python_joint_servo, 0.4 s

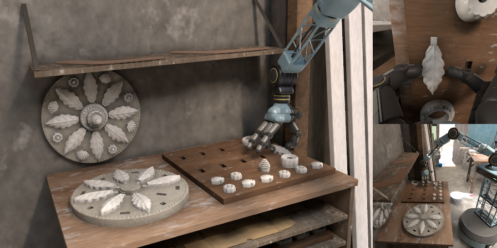R joints 48 61 16 79 -13 49 -95, 664 -454 34, -5 14 -99, 43 90 10, 49, tips 0 -37 159, 30 124 157, 0 35 161, -30 124 157. Torso joints 627. Base. Camera 36 867 541, 61 -75 -27, -78 -62 -5
arm.servo_j([0.845, 1.073, 0.282, 1.373, -0.228, 0.859, -1.658])
arm.gripper.move(0.049)
arm.move_thumb(0.000, -0.037, 0.159)
arm.move_index(0.030, 0.124, 0.157)
arm.move_middle(0.000, 0.035, 0.161)
arm.move_ring(-0.030, 0.124, 0.157)
torso.move(0.627)
base.move(0.000, 0.000, 0.000)

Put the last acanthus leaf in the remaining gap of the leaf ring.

arm.servo_j([0.846, 1.081, 0.280, 1.370, -0.230, 0.852, -1.660])
arm.gripper.move(0.042)
arm.move_thumb(0.000, -0.038, 0.158)
arm.move_middle(0.000, 0.030, 0.159)
arm.move_ring(-0.030, 0.124, 0.158)
